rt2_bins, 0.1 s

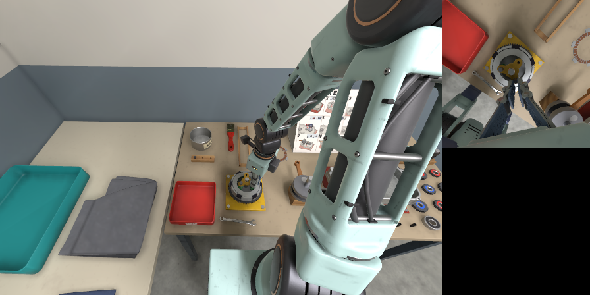R 352 16 120, 0 0 -100, 81 -58 -1, 9. Base. Camera -3 136 753, 63 1 -77, 2 -100 0

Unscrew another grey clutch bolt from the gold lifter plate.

0 129 128 128 128 127 170 243 128 128 128
